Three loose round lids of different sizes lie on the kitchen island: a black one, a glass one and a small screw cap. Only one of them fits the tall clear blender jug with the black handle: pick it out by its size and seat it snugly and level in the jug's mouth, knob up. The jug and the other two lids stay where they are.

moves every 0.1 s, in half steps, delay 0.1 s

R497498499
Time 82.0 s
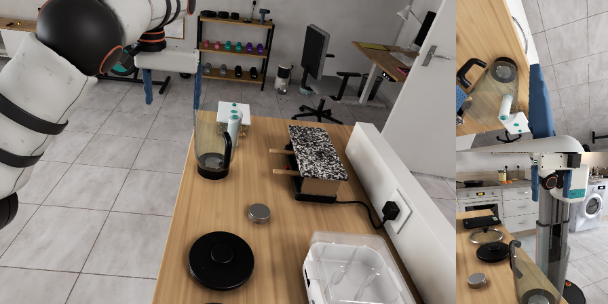C535 R465577405500600500400500503096e460525338

R503502496
R519518489494502501500
R546542476487506502500
R574572460480512505500
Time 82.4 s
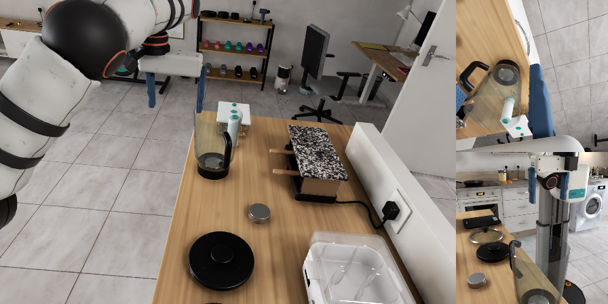C535 R470582402499600495400499505096e464528338

R595598439472516507500
R606620412463520506500
R603632387456522505500
R589630367454522506500
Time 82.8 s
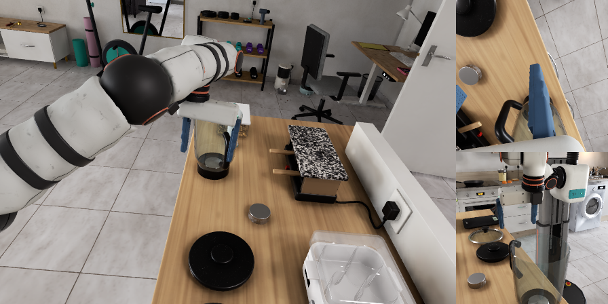C535 R492607384490595471402496520096e478545337

R572618357454522506500
R550598363459518506500
R532574385467514505500
R516546422477508502500
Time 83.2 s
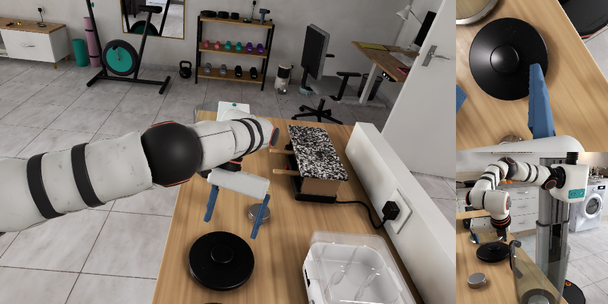C535 R504629356478582447406498535096e487562330

R504518463487504500500
R499502489
hold
hold
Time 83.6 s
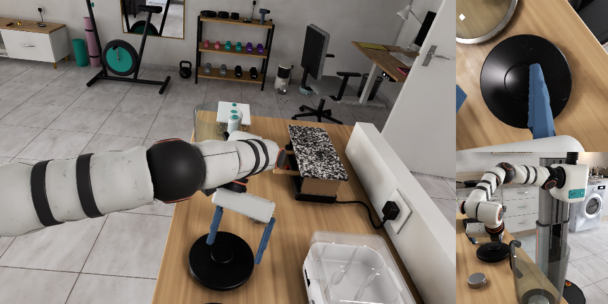C535 R505632352477579443407500537096e487564329

hold
hold
R495498498
hold
hold
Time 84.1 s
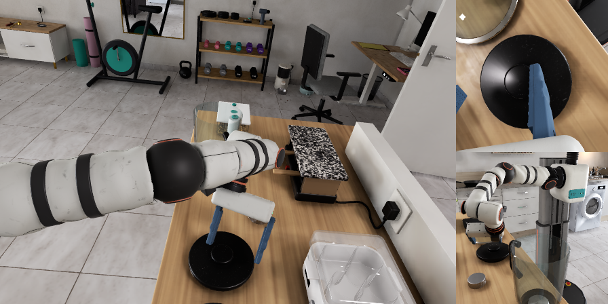C535 R505632352477579443407500537096e487564329

R496500497500500500470
R496512495
R494524496
R495526498
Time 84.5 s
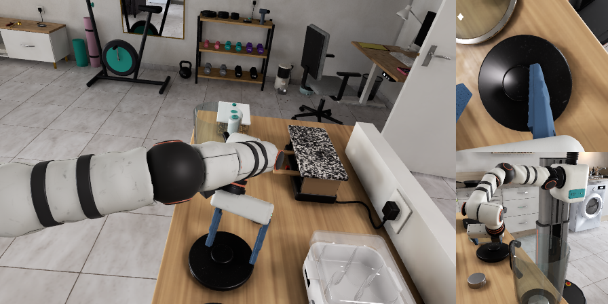C535 R505635351477579443407500537066e487565330

R497522499
R498516501
R497508499502500499460
R499502498502500499460
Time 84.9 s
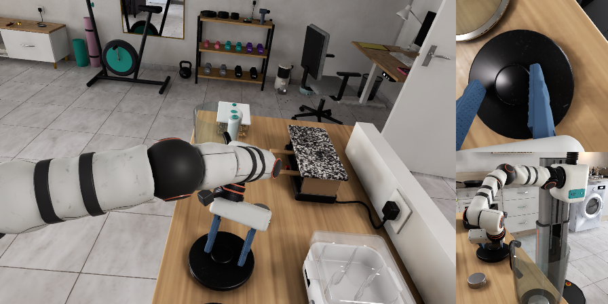C535 R505638351477579443407500537051e487565331

R499500498500500500460
R499500498500500500490
R499500498500500500490
R499500498500500500490
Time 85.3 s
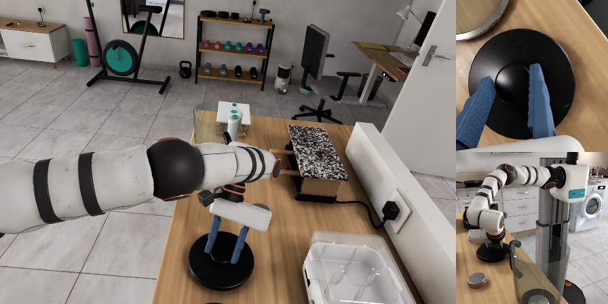C535 R505638351477579443407500537049e487566332

hold
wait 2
R496474497500484500500
R499448498500468500500
R502428504500454500500
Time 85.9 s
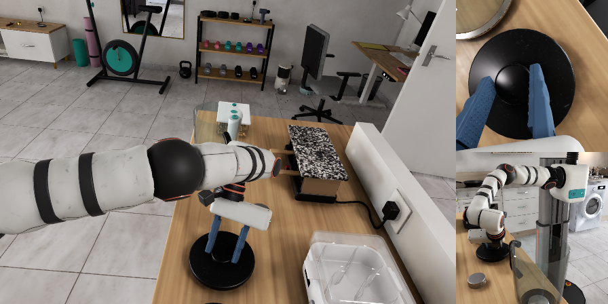C535 R505635351482579441404500529049e487564328

R503416507499446498500
R509414518499444498500
R514418524498444501500
R518424533498444501500
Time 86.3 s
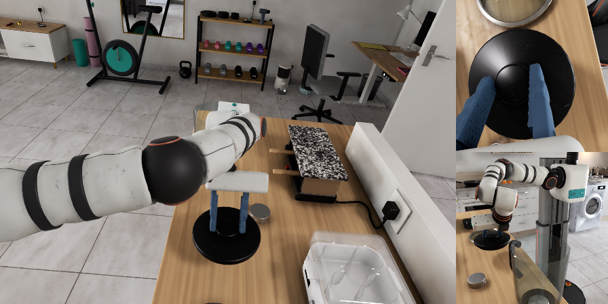C535 R508615355511579440401500483049e486556326

R519428540500444500500
R520430546500444500500
R520434550500444500500
R520440557502444499500
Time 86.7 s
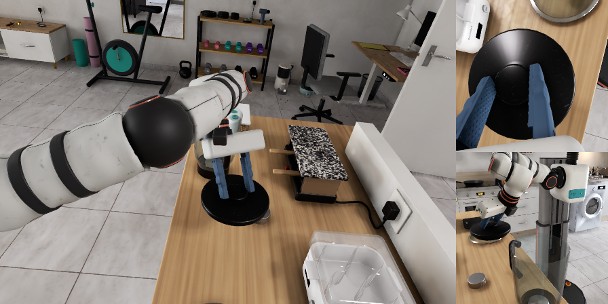C535 R512602364532579447415500448049e480544330

R520442561502444499500
R520446566502444499500
R520452570502444499500
R516458575502444499500
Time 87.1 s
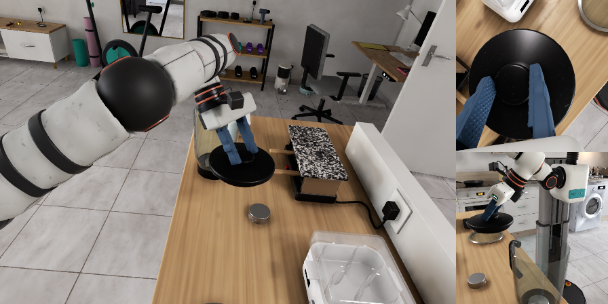C535 R517590378551579466445500417049e474536333

R514462580502442499500
R509468584502442499500
R502476588502444499500
R496484588503444501500
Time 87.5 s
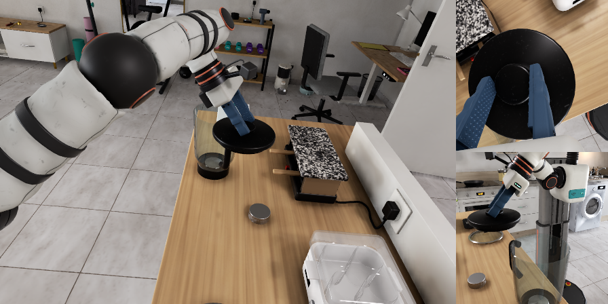C535 R520581398562578493490499400049e469533338

R489490589503442501500
R480496589503442501500
R473502588503444501500
R470506581503446501500
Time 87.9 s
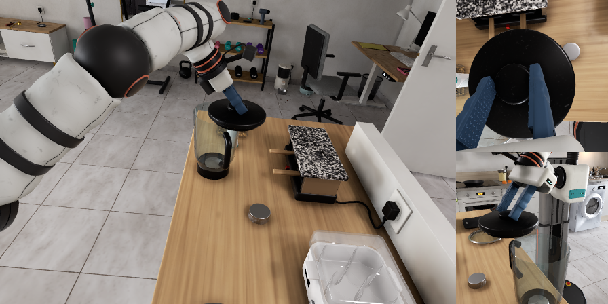C535 R517580415559579516528499404049e466533343

R467510571503450501500
R469508557503460501500
R473506542503470501500
R484502523503484501500
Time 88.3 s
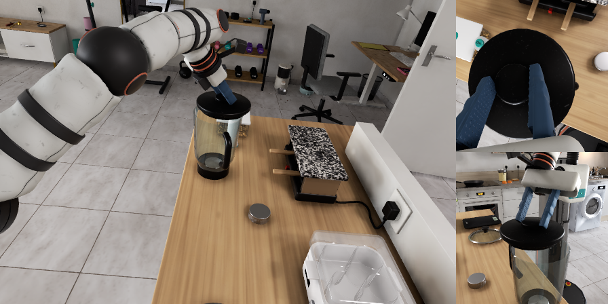C535 R510582430551579535559499419049e465535346

hold
hold
hold
hold
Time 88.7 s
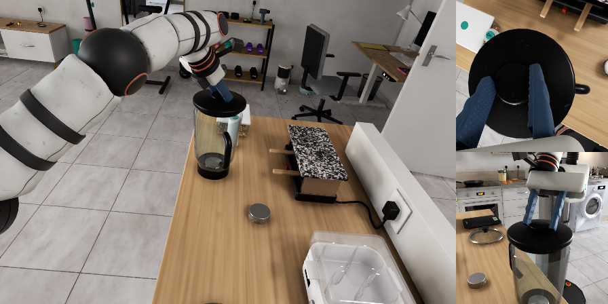C535 R509583432549579538562500422049e466535347

hold
R495508498501500502500
R495518498
R497522499
R497520499
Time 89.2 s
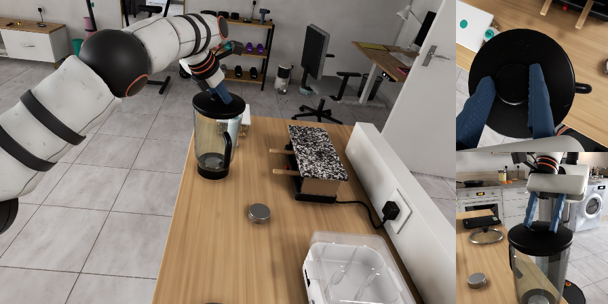C535 R509586432548579538562500422049e466536347

R496520497
R496520497
R499520498
R500528500
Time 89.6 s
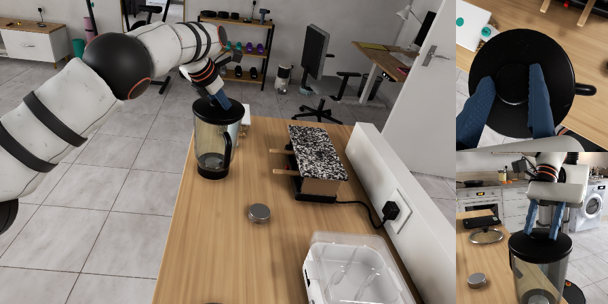C535 R509589432548578539562501421049e467537347

R501528502
hold
hold
R501522502491498500500
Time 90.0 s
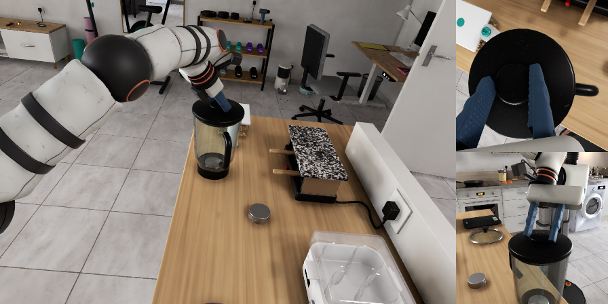C535 R509590432548578540562502421049e467537347

R501524502488498499500
R501524502
hold
hold
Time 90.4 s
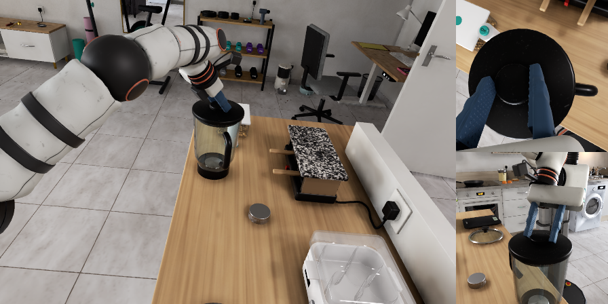C535 R509590432548579538562500422049e467538348

R500514500496500500500
R497506499498500501516
R497504499
R497502499500500500500
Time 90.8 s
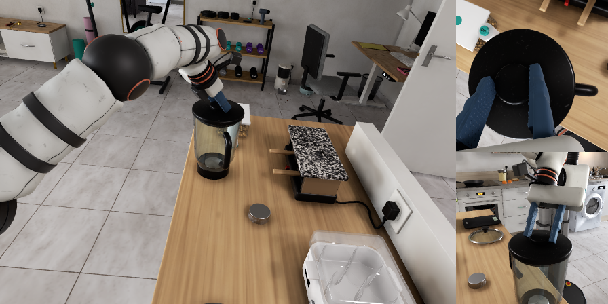C535 R509591432548579538562500422054e467537348

hold
R495496498
R498484496
R499464494
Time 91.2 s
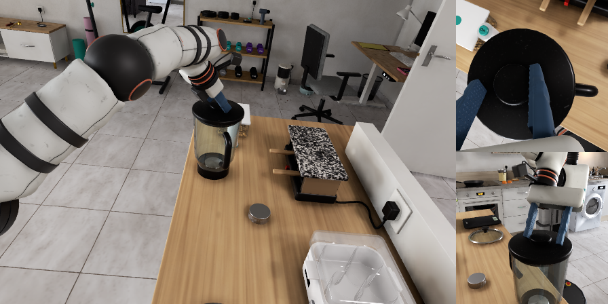C535 R509589432548579538562500422065e467537347

R499440494
R498422496
R496424497
R496440497
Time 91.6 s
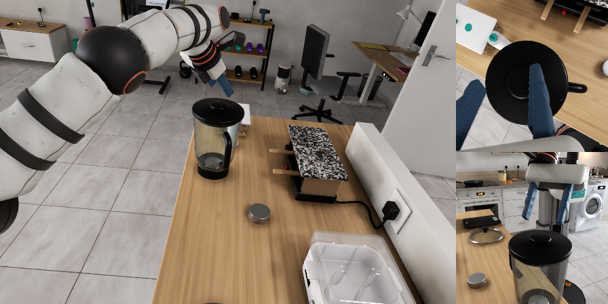C535 R509575432548579539562500422065e464534347

R499466498
hold
R499500498500500500500
hold
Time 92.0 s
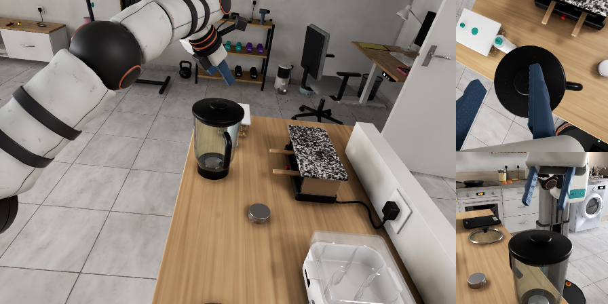C535 R509571432548579538562500422065e463533347

hold
hold
hold
hold
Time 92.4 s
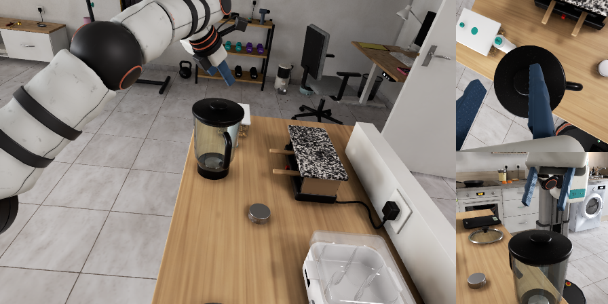C535 R509571432548579538562500422065e464533347

hold
hold
hold
hold
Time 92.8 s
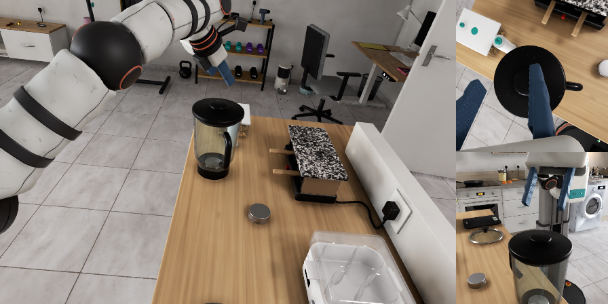C535 R509571432548579538562500422065e464533347

done
